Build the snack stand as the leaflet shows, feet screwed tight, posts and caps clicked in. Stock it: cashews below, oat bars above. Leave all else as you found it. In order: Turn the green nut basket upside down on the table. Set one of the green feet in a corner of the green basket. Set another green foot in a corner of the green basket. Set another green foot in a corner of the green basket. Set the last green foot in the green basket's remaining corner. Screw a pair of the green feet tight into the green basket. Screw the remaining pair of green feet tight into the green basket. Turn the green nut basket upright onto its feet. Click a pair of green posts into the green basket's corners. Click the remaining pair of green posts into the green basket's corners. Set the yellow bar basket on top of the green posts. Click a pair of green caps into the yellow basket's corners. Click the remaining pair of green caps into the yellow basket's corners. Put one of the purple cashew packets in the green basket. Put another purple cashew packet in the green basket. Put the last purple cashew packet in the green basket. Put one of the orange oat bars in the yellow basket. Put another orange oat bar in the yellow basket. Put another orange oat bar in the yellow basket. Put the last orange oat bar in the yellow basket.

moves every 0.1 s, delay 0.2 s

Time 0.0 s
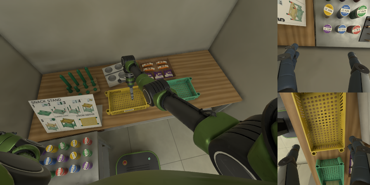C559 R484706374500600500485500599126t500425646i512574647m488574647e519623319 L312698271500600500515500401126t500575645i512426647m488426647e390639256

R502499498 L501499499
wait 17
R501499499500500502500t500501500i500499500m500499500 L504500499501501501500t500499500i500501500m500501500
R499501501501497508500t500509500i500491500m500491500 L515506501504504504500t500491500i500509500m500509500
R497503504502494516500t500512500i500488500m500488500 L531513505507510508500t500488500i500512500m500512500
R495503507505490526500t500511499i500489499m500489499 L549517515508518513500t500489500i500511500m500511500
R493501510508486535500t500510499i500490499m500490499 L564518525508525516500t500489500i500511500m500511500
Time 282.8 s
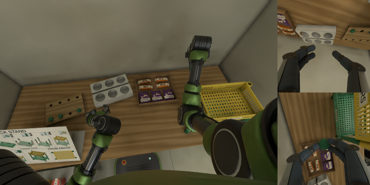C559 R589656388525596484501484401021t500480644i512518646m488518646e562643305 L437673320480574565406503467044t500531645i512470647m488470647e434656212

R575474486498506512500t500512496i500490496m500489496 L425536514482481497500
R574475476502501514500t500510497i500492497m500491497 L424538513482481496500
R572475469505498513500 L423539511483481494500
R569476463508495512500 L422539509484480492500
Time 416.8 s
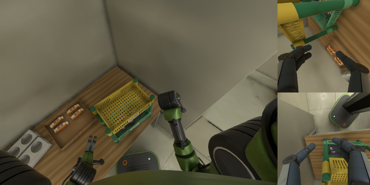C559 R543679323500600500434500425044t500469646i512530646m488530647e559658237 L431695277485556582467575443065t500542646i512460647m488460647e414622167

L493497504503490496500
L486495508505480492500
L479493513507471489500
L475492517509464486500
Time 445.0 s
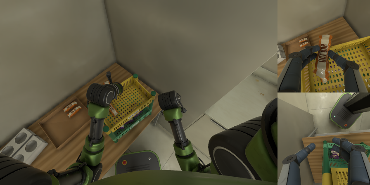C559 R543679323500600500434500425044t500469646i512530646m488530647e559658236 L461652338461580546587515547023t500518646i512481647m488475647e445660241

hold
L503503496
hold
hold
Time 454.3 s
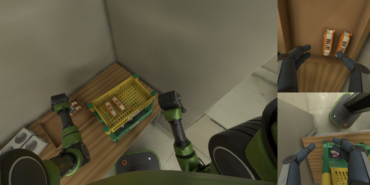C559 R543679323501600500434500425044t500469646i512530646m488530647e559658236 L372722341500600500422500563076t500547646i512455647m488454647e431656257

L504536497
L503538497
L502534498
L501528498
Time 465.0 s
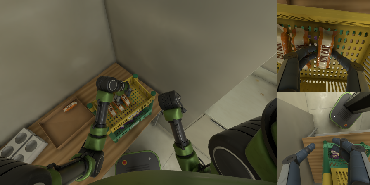C559 R543679323500600500434500425044t500469646i512530646m488530647e559658236 L476679341500600500576500565042t500530646i512471646m488471646e447658253

L499491499
L500481499
L500468499i500500501m500500501
L500458499i500502501m500502501
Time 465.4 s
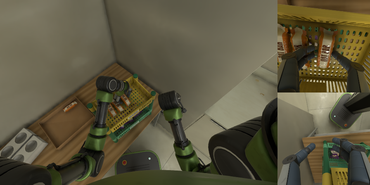C559 R543679323500600500434500425044t500469646i512530646m488530647e559658236 L476677341500600500576500565044t500530646i512469646m488469646e447658253

L500458499i500503500m500502500
L500464499
L500477499
Lm500501500
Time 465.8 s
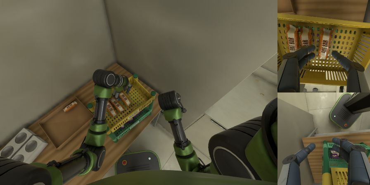C559 R543679323500600500434500425044t500469646i512530646m488530647e559658236 L476665341500600500576500565043t500530646i512471647m488470647e448657259

hold
hold
hold
hold
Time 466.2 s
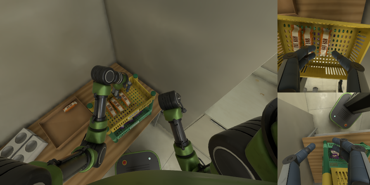C559 R543679323500600500434500425044t500469646i512530646m488530647e559658236 L476662341500600500576500565042t500530646i512471647m488471647e448656261

L492496499505507505500t500508500i500492500m500492500
L482493500510516511500t500517500i500484500m500483500
L469489504516527519500t500518500i500482500m500482500
L459486509519534525500
L451485515520539529500
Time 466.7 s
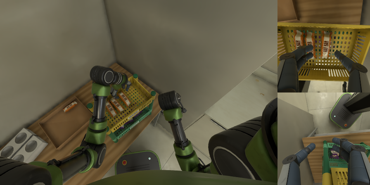C559 R543679323500600500434500425044t500469646i512530646m488530647e559658236 L471660342491599509584503554069t500544646i512458647m488458647e448656260

L447485520519541531500
L444487525518543532500
L442489528516544533500
L442493529514544533500
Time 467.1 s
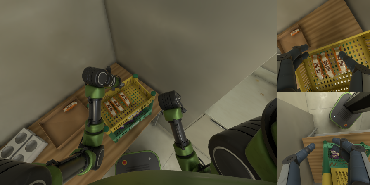C559 R543679323500600500434500425044t500469646i512530646m488530647e559658236 L454656349470587538595525516080t500549646i512452647m488452647e446657258

L443497528512545532500
L444503526510545532500
L445507523508546532500
L447513519506547532500
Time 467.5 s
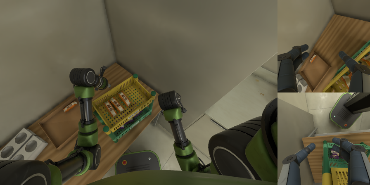C559 R543679323500600500434500425044t500469646i512530646m488530647e559658236 L435654359468569565578558478080t500549646i512452647m488452647e442657257

L449518516503548531500
L452523511501548530500
L454527507500549530500
L457532502498549529500
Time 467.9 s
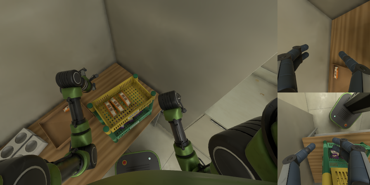C559 R543679323500600500434500425044t500469646i512530646m488530647e559658236 L419659365486557581535580450080t500549646i512452647m488452647e438657257

L459535499496549528500
L461539494495549527500
L462541491494550527500
L463544487493550527500
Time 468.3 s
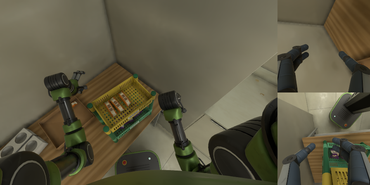C559 R543679323500600500434500425044t500469646i512530646m488530647e559658236 L406670366513559580480580444080t500549646i512452647m488452647e434656258

L464545485492550527500
L465546483491550526500
L465547482490549526500
L465546482490549527500
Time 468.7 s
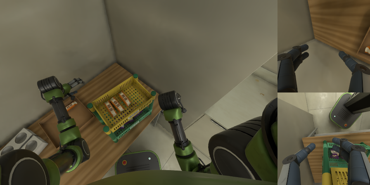C559 R543679323500600500434500425044t500469646i512530646m488530647e559658236 L394685361534572561432563464080t500549646i512452647m488452647e429655261

L465545481489549527500
L464542482489548528500
L462540482489548528500
L460536485490547529500
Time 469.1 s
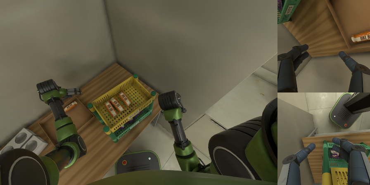C559 R543679323501600500434500425044t500469646i512530646m488530647e559658236 L383700355536588532407537503080t500549646i512452647m488452647e425653264

L458533488490546530500
L459531491491542530500
L462529494492537527500
L473527496495525519500
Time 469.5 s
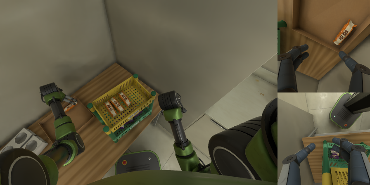C559 R543679323501600500434500425044t500469646i512530646m488530647e559658236 L369712351516598507413511548080t500549646i512452647m488452647e423652266

L485525498498514511500
L494518498
L499510499500502502500
hold
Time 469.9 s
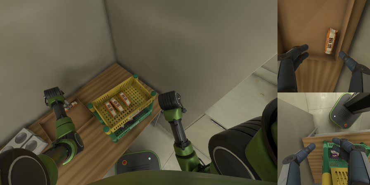C559 R543679323501600500434500425044t500469646i512530646m488530647e559658236 L362720350501600500425501566080t500549646i512452647m488452647e423652267

L501500499
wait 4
L502499499
hold
hold
hold
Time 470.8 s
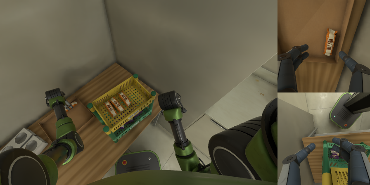C559 R543679323501600500434500425044t500469646i512530646m488530647e559658236 L362721350500600500425500566080t500549646i512452647m488452647e423652267

hold
L500507499500501500500
L499516499500503500500
L498527499500504500500
L498534499501505500500
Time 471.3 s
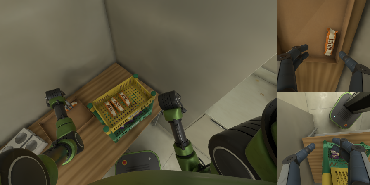C559 R543679323501600500434500425044t500469646i512530646m488530647e559658236 L362722350500600500425500567080t500549646i512452647m488452647e422652267

L499537499
L499535499501503501500
L500530499
L500524499
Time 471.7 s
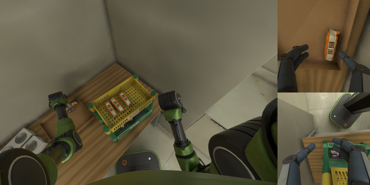C559 R543679323501600500434500425044t500469646i512530646m488530647e559658236 L361733350500600500429500570080t500549646i512452647m488452647e420650270

L500514499
L501507499500500500500
hold
Lt500496500i500504500m500504500
